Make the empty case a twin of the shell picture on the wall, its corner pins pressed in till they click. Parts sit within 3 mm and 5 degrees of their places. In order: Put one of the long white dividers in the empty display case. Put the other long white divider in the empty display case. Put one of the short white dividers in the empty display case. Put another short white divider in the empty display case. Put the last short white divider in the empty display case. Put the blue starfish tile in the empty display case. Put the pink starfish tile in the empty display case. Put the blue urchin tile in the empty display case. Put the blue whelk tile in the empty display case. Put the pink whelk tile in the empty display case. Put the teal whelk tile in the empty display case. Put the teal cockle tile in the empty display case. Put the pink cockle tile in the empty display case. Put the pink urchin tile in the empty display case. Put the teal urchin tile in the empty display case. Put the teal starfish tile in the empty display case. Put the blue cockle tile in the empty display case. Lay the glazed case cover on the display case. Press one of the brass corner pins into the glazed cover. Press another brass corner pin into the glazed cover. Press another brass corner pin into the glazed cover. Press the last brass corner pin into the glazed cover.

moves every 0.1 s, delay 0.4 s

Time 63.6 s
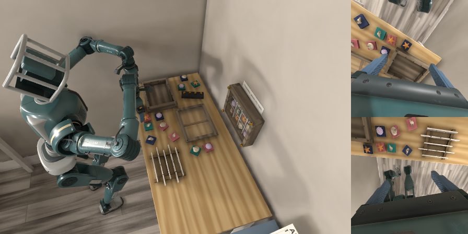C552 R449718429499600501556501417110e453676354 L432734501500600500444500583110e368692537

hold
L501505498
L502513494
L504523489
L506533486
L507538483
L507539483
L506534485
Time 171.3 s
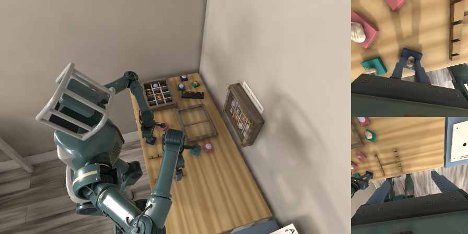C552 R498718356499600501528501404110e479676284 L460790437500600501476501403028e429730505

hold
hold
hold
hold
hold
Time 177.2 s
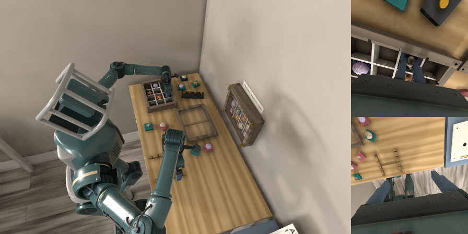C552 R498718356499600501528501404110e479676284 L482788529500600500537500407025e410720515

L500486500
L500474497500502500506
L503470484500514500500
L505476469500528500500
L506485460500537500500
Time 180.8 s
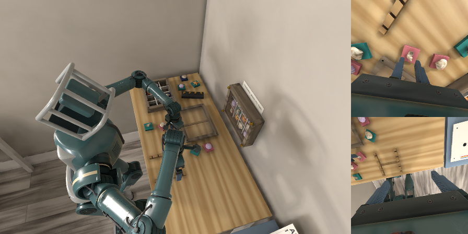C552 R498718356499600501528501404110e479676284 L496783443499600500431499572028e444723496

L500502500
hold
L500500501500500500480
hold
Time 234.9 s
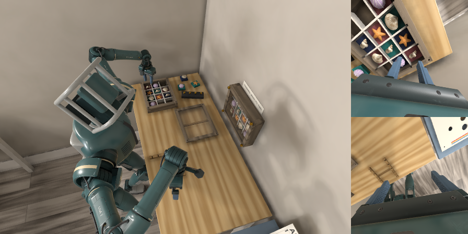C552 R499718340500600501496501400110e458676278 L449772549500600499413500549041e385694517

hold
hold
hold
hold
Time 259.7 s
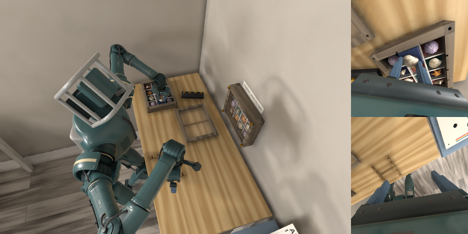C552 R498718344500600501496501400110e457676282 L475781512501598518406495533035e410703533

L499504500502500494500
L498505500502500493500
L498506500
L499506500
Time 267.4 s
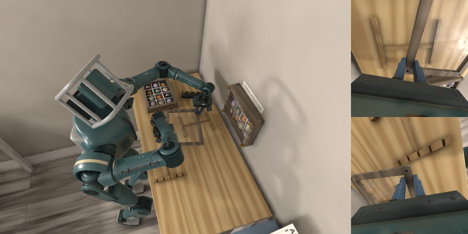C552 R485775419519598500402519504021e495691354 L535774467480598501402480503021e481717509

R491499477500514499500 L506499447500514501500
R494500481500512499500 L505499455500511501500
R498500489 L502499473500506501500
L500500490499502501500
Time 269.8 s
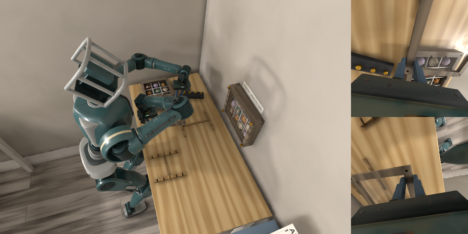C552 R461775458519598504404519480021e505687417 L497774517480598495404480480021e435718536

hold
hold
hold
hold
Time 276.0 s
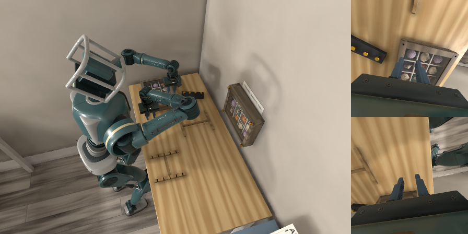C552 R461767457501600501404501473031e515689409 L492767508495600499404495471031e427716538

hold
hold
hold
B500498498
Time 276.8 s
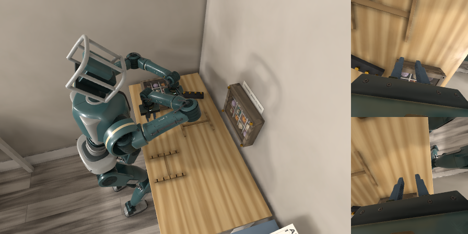C552 R461768457501600500404501473031e515689409 L495768491499600500404499471031e433717533

B499472455
B499468449
B499465444
B498464441
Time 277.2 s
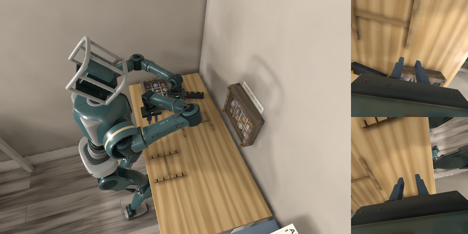C552 R467768447501600500402501480031e517689396 L503768478499600499402499479031e445717525

B498463439
B498463439
B498464441
B498466445
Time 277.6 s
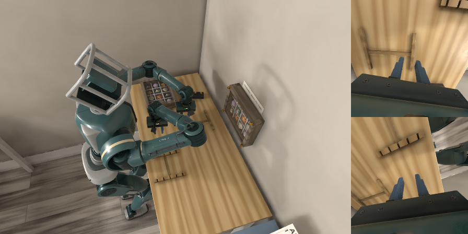C552 R478768424501600500400501496031e519689366 L518768449499600500400499495031e468717505

B499470451
B499474457
B500479465
B500484474
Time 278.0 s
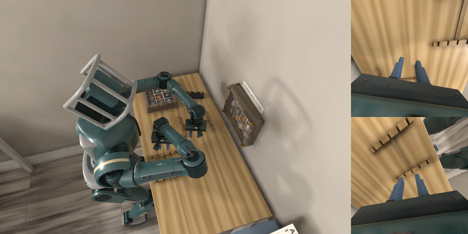C552 R484768398501600500401501513031e515689334 L528768416499600500401499512031e488717479

B500490484
hold
hold
hold
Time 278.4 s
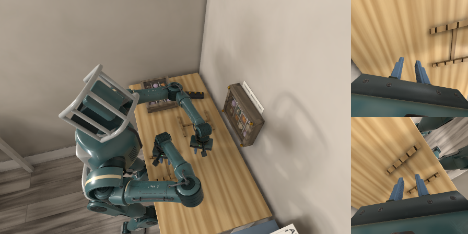C552 R486768382501600500403501522031e510689314 L532768396499600500402499521031e499717462

L500500500
hold
hold
L500500502500499500496
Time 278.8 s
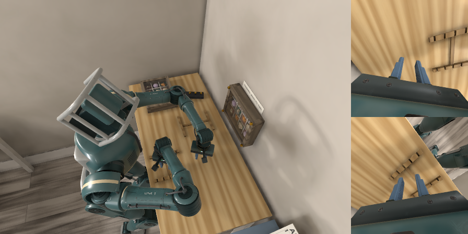C552 R486768380501600500403501524031e509689312 L532768393499600500403499523031e500717460

L498500512500493500500
L497501525500485500500
L495501541500475500500
L494502551500469500500
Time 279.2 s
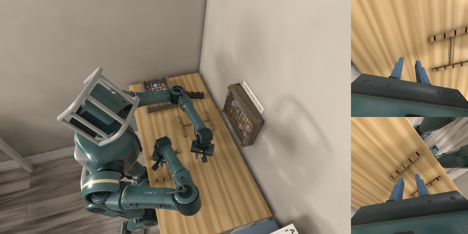C552 R486768380501600500403501524031e509689312 L532768393499600500403499523031e500717460

L493502556500466500500
L493502557500465501500
L493501558500464501500
L493502558501465501500
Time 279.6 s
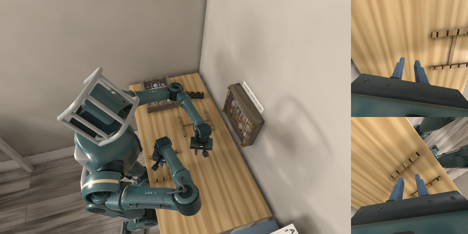C552 R486768380501600500403501524031e509689312 L530768405500600500400500497027e494717474

L493502558501465500500
L493501557501465500500
L493501558500465500500
L493502558500465501500
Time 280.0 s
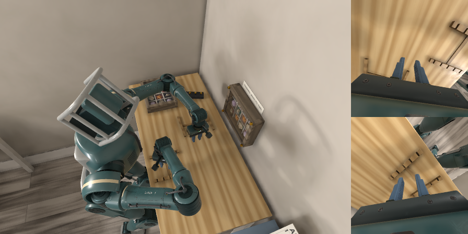C552 R486768380501600500403501524031e509689312 L527769432499600500418499443027e481718491

L493502558501465500500
L494502557501465500500
L493502558500465500500
L493502558500464500500
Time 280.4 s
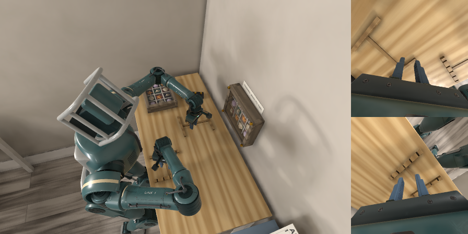C552 R486768380501600500403501524031e509689312 L524769453500600499450499413027e465717504

L493501558501464500500
L494501558501465500500
L494502558500465500500
L493502558500465500500
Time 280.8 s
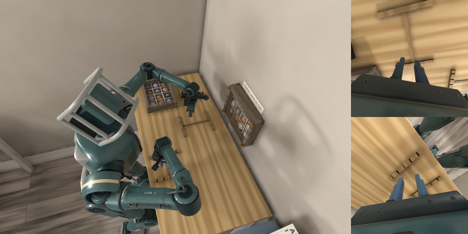C552 R486768380501600500403501524031e509689312 L520770480500600500506500400027e451715510

L493502558501465500500
L493501558501465500500
L493502557500466500500
L493504554500468500500e499496501
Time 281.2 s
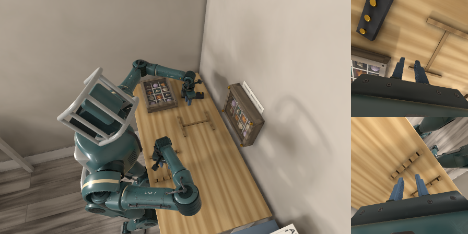C552 R486768380501600500403501524031e509689312 L518771501500600499548500412027e443714513

L495510539501476500500
L498514523501486500500
L499512508501495500500
L500505502
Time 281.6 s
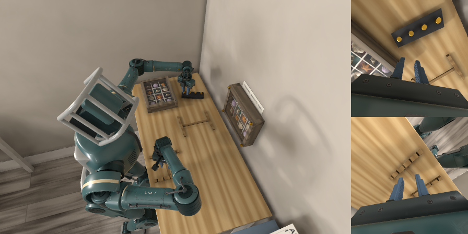C552 R486768380501600500403501524031e509689312 L514772527500600499587500451027e440713513

hold
hold
hold
L500500500
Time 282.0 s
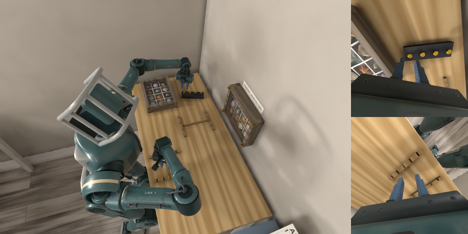C552 R486768380501600500403501524031e509689312 L513776533500600500593500463027e441713513

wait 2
L501508500
L501515500
L501520499
L500520500
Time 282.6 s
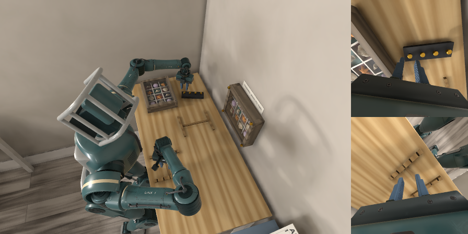C552 R486768380501600500403501524031e509689312 L513776533500600500593500463027e441713513

L500516500
L500511500
L500505500
hold
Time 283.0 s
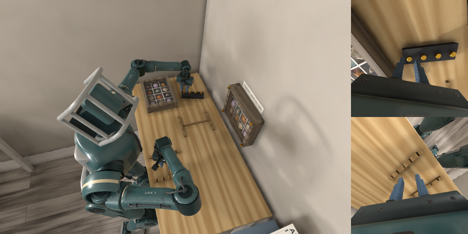C552 R486768380501600500403501524031e509689312 L513784533500600500593500463027e442715513

hold
L500500500500500500473
hold
hold
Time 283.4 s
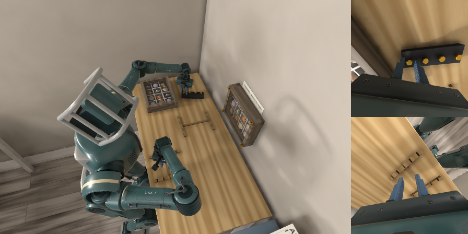C552 R486768380501600500403501524031e509689312 L513786533500600500593500463027e443716513

hold
hold
hold
L500487500
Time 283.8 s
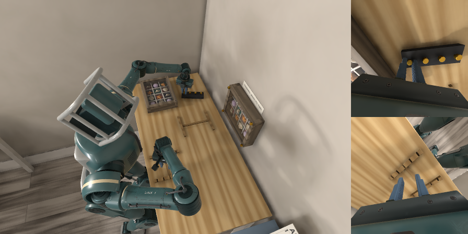C552 R486768380501600500403501524031e509689312 L513786533500600500593500463014e443716513

L500473499
L498458497500499500500
L495453491500498500500
L486463476500496500500
L476480461500493500500
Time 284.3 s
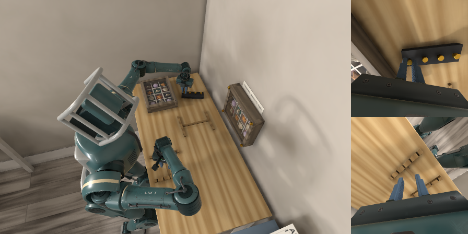C552 R486768380501600500403501524031e509689312 L513781533500600500593500462013e442715513

L470494452499492500500
L470502452499492501500
L477509463499494501500
L486513477499496501500
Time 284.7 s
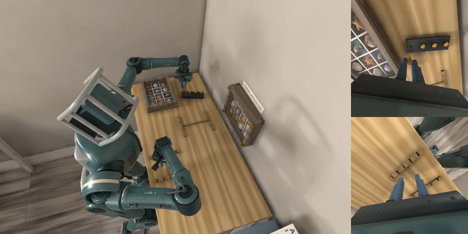C552 R486768380501600500403501524031e509689312 L508766524501600501595500468013e433711515

L494511489
hold
hold
L500500500
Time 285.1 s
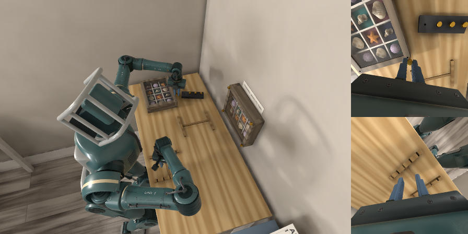C552 R486768380501600500403501524031e509689312 L498769508500600501597501476013e424709515

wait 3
L499503501
L499507501
L499508501
L500506500
L500505500
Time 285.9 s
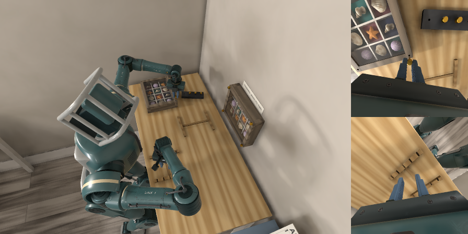C552 R486768380501600500403501524031e509689312 L498770508500600501597500477013e424709515

L500506500
L500506499
L501505499
L500504499
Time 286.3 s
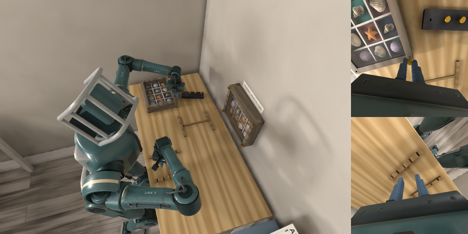C552 R486768380501600500403501524031e509689312 L498773508500600501597500477013e424709515

L500504500
hold
L500503500
hold
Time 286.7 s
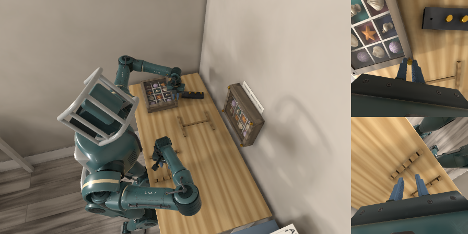C552 R486768380501600500403501524031e509689312 L498775508500600501597500477013e425709515

hold
L500505500
L500507500
L500508500
L500507500
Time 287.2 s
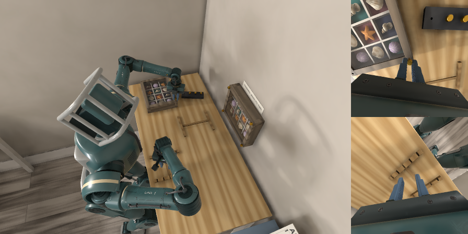C552 R486768380501600500403501524031e509689312 L498775508500600501597500477013e425709515

L500508500
L500510500
L499511500
L499511500
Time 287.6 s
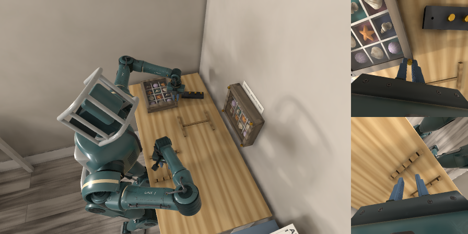C552 R486768380501600500403501524031e509689312 L498777508500600501597500477013e425709515

L500510500
L500509500
hold
hold
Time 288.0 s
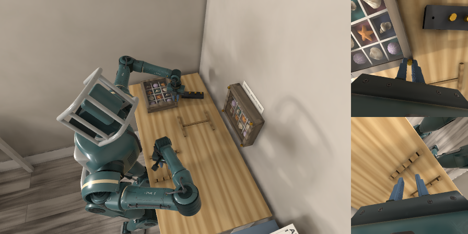C552 R486768380501600500403501524031e509689312 L498779508500600501597500477013e425710515

L499506500
L499503500
L499500500
L500498500
L500497500
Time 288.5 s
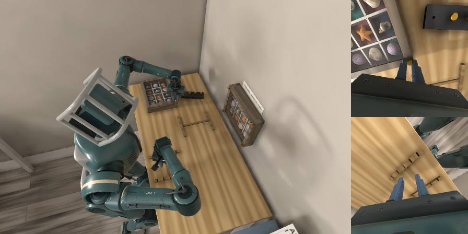C552 R486768380501600500403501524031e509689312 L498779508500600501597500477014e425710515

hold
hold
L499498500500500500510
L499499500
hold
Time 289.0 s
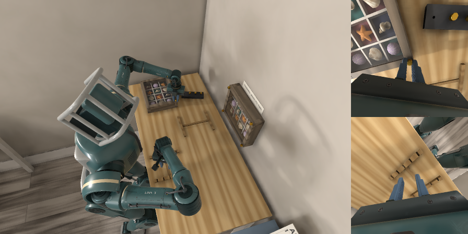C552 R486768380501600500403501524031e509689312 L498779508500600501597500477014e425710515

hold
hold
hold
L501490500
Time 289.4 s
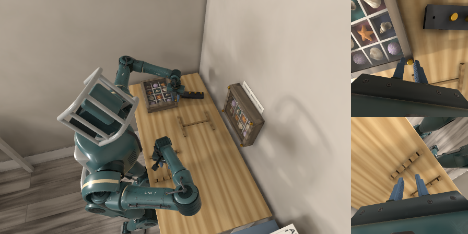C552 R486768380501600500403501524031e509689312 L498779508500600501597500477024e425710515

L504480503500499500503
L516479515500496499500
L529486528500494500500
L537494536500492500500
L539499538500491500500e540506496
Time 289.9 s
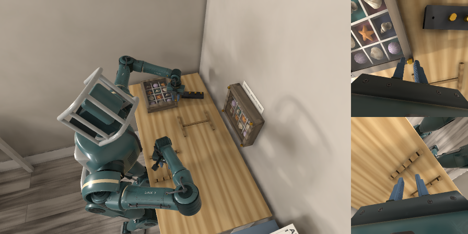C552 R486768380501600500403501524031e509689312 L499775508500600501597500477024e425709515

L539503538500491500500e544505492
L537504535501492500500e544507489
L526511525501494500500
L514516514
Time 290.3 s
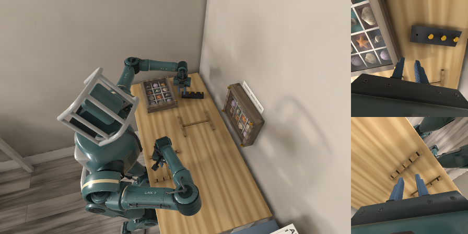C552 R486768380501600500403501524031e509689312 L514771524500600499599500489027e438712514

L505512506
L501505502
hold
hold
